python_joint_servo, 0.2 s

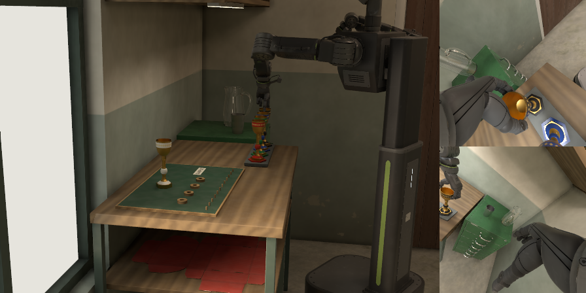R joints 148 87 -127 122 -89 72 -159, 441 -340 1184, 0 0 -100, 97 26 0, 81, tips 13 -10 103, 18 89 104, 3 90 105, -11 90 102, -24 88 86. L joints 95 22 -116 84 97 -49 0, 535 56 944, -17 31 -94, -48 81 35, 50, tips 13 -8 105, 20 -70 106, 5 -71 105, -8 -36 48, -18 -35 43. Torso joints 788. Base. Camera -1011 2184 1394, 63 -74 -23, -76 -65 1
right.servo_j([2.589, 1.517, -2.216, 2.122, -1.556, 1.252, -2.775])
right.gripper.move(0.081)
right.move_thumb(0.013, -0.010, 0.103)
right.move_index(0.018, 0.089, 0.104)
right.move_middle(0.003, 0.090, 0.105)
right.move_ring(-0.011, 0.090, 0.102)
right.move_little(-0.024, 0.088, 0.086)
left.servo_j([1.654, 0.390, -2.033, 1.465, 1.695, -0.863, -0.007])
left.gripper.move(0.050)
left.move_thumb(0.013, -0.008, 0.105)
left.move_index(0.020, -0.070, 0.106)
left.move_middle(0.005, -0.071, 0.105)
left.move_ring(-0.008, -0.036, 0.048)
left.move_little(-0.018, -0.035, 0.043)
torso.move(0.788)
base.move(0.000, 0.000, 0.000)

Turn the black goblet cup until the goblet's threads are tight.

right.servo_j([2.584, 1.522, -2.221, 2.128, -1.565, 1.246, -2.773])
left.servo_j([1.544, 0.365, -1.888, 1.323, 1.864, -1.048, -0.883])
left.gripper.move(0.035)
left.move_thumb(0.012, -0.017, 0.104)
left.move_index(0.020, -0.064, 0.105)
left.move_middle(0.006, -0.065, 0.104)
left.move_ring(-0.008, -0.036, 0.047)
torso.move(0.792)
